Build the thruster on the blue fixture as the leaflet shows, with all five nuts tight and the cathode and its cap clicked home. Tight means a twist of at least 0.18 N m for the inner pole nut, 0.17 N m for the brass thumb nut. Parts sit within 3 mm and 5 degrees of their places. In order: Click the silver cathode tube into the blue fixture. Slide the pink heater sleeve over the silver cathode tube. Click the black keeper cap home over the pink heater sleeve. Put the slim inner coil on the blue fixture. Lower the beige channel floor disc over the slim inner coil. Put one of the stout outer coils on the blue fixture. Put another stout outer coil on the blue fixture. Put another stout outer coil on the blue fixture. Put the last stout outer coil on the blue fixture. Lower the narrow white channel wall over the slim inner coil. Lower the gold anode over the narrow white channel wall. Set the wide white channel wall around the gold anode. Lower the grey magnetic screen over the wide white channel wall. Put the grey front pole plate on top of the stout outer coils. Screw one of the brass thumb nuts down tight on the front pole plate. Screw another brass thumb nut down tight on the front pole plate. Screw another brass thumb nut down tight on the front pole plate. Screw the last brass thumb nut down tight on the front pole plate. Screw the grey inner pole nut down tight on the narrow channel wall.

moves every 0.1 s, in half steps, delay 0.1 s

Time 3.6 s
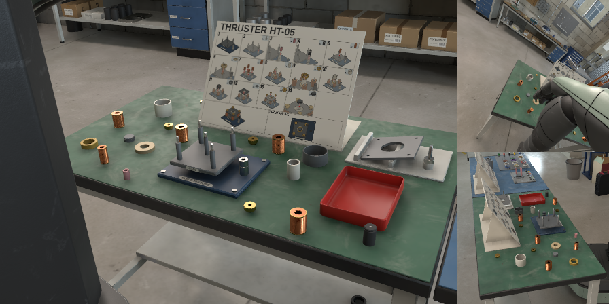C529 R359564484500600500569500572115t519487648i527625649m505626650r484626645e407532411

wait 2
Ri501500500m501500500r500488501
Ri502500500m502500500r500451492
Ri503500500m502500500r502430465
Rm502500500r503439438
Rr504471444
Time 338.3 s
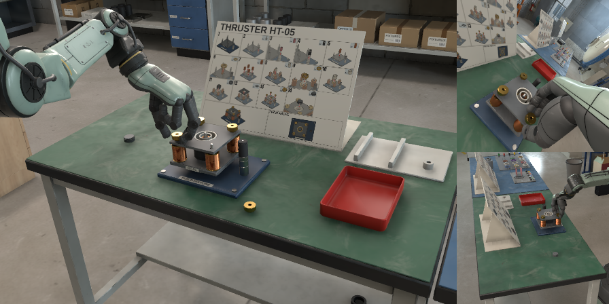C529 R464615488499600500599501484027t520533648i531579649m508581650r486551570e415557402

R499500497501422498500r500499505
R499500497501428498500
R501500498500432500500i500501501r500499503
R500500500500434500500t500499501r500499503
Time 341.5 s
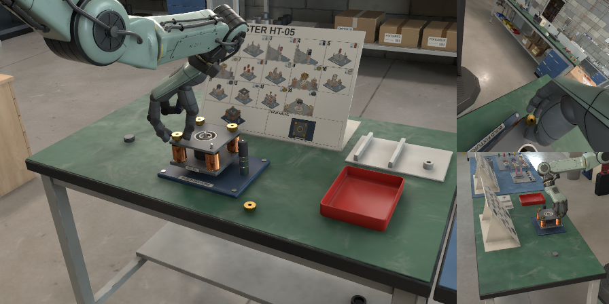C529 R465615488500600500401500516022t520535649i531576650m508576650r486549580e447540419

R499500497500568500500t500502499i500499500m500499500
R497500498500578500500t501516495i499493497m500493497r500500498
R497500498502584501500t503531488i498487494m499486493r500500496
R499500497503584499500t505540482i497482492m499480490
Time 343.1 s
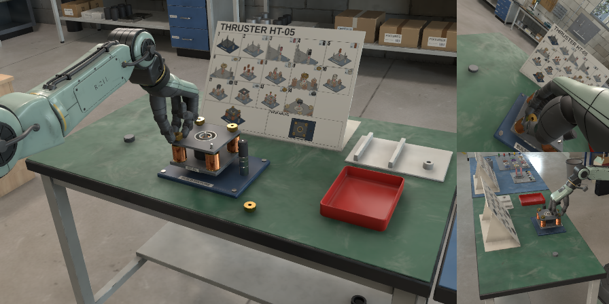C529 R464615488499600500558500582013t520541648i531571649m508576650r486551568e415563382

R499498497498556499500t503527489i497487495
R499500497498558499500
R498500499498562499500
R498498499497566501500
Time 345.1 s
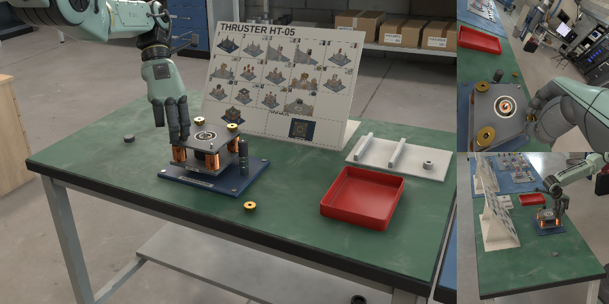C529 R465615489501600500525500403013t522540648i531571649m507574649r486552567e430529440

Rt499512496i499494498m500493497
R492500498499496502500t500500499i500501500m500501500
R492500498499492502500t500499500
R492500498499474502500i500501500m500501500
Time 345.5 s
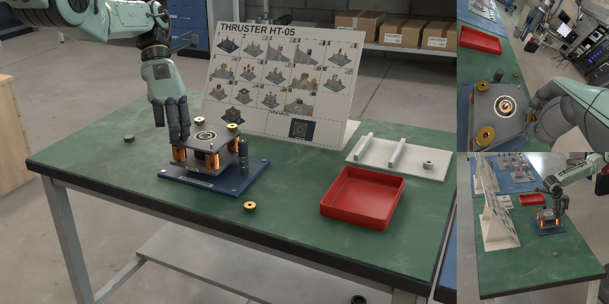C529 R465615489500600500527500404016t523539648i531573650m507575650r486552567e429530439

R494500499500454500500t499500500m500501500
R495500497500442500500t499499500i499501500m500502500
R498500496498434499500t499494500i499504500m500506500r500499502
R497500498498428499500t498493500i499505500m501505500r500498506
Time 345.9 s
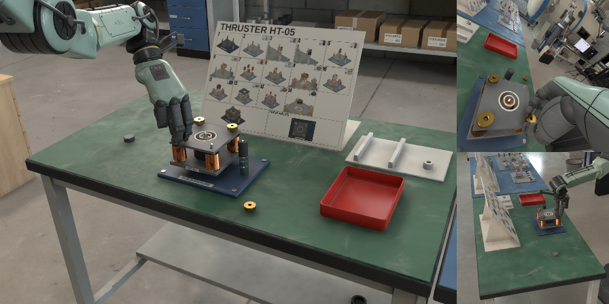C529 R464615488500600500559500419020t522537649i531576650m507577650r486552567e422543427

R498502499500422500500t497494500i499505499m501503500r500497508
R498502499501418498500t498498500i500502500m501500500r500498508
R499500497501416498500r500499506
R499498497501414498500t500501500r500500504
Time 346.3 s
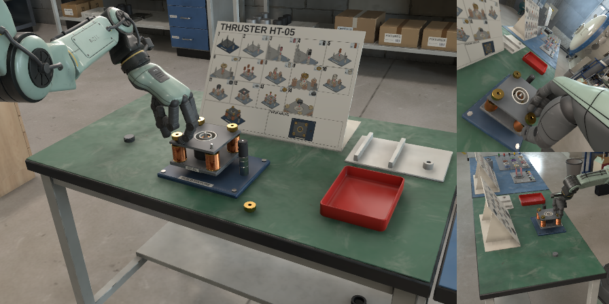C529 R464615488500600500594500466031t520531649i530581650m508581650r486548576e416555408

R499498497501416498500
R499500497501422498500
R499500497501426498500
R501500498500430500500
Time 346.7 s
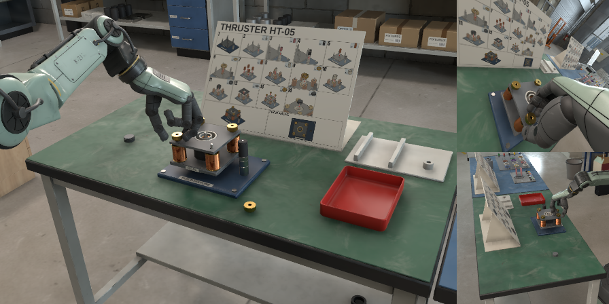C529 R464615488500600499597500526030t520532649i531581650m508581650r486548579e414561391

R501500498500434500500
R501500498503438499500
R500500500503442499500
R500500500502444501500
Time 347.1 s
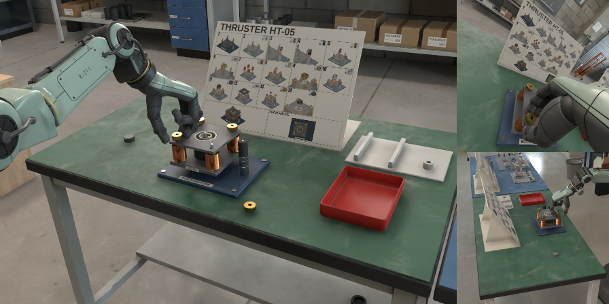C529 R464615487500600500573500568030t520532649i531580650m508581650r486548579e414563383

R501500498500446500500
R501500498500446500500
R503500499500446500500
R504500498502446501500
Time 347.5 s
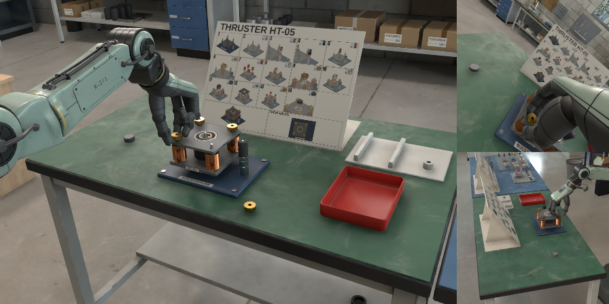C529 R464615487500600499539500592030t520532649i531580650m508581650r486548579e417563382

R503500499502444501500
R503500499500442500500
R503500499499440502500
R502500501499436502500
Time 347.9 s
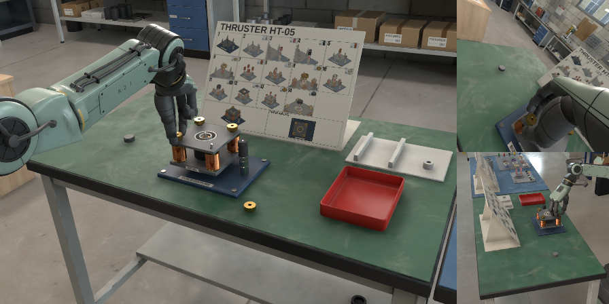C529 R464615487501600500496500600030t520532649i531580650m508581650r486548579e423561387

R502500501500432500500
R503500499499426502500
R503500499497422501500
R502500501497420501500
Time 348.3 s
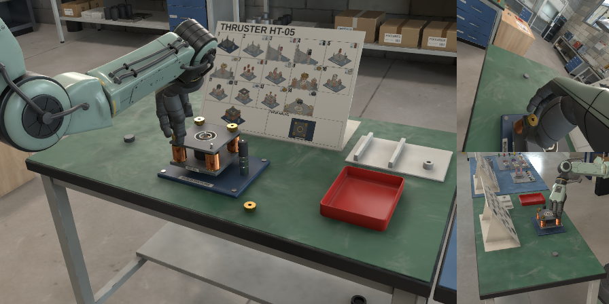C529 R465615487501600501445500583030t520532649i531580650m508581650r486548579e434555399

R502500501497416501500
R502498501497418501500
R502498501497424501500
R499498502497436501500
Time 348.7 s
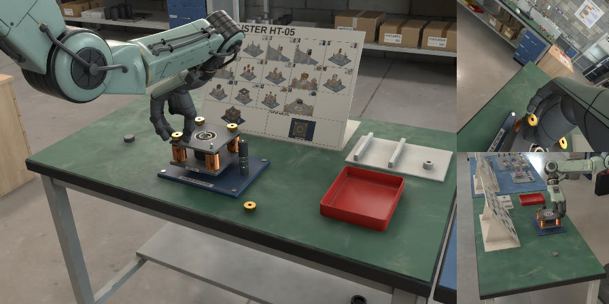C529 R465615487500600501407500536030t520532649i531580650m508581650r486548579e445543415

R500498500497464501500
hold
hold
R498498499
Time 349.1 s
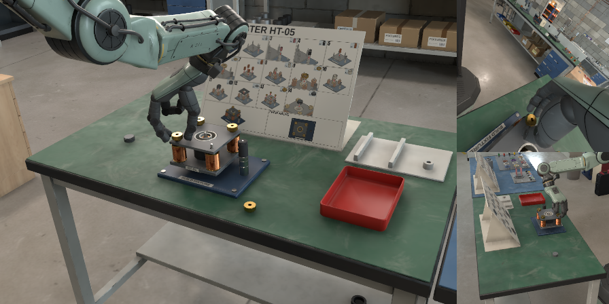C529 R465615487500600500401500514030t520532649i531580650m508581650r486548579e447538421

hold
hold
hold
hold
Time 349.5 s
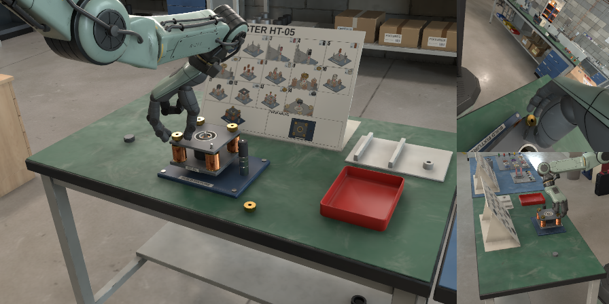C529 R465615487500600500401500514030t520532649i531580650m508581650r486548579e447539421

R500500500500506500500t500504500i500496500m500496500
R501500498500534500500t500507500i500492500m500493500
R501502498500560500500i500495500m500496500
R499500497503574499500i500495500m500495500
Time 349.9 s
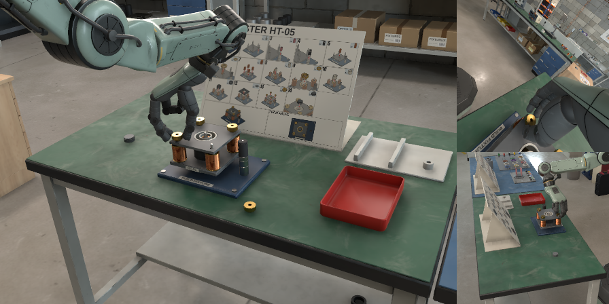C529 R465615487500600499405500531020t520536649i531575650m508576650r486548579e444545414

R497500498501582498500t500506498i500497499m500497499
R497500498500584500500t502520493i498490496m500489495r500500497
R498500499502582501500t504534486i497484494m499483492
R498500499503578499500t506537483i497483493m499480490r500500496
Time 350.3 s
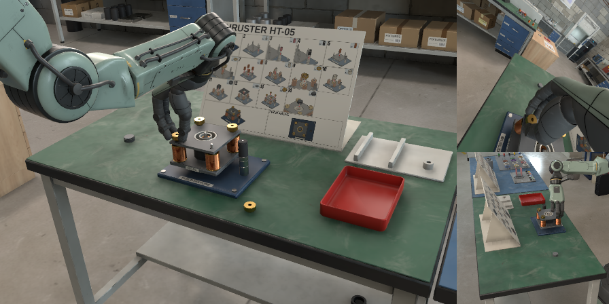C529 R465615487500600499446501584015t519539648i530572649m508575650r486548577e433556397

R498498499501574498500i498483494r500500497
R498498499501570498500t505536484m499480490r500500497
R498498499503566499500m498479490r500500497
R498498499501562498500r500501497
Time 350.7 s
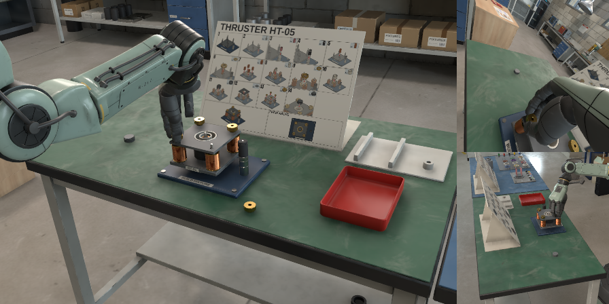C529 R464615487500600500491500600013t520541647i532571649m508575650r486549574e422561386

R498498499501558498500t504533485i496485494m499480491r500501497
R500498500501556498500t504531487r500501497
R501498498500556500500t503530487i497486494m501481491r500501497
R501498498500556500500t503529488
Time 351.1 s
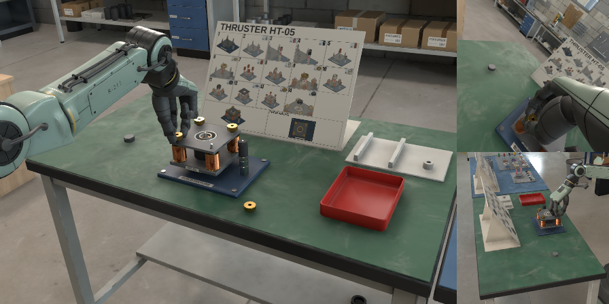C529 R464615488500600500535500594012t520542647i531570649m507576650r486550570e416563382

R501498498498554499500i497487495r500501498
R501498498498554499500t503528488r500502499
R501498498498554499500
R499498497498554499500t502527489m499482492
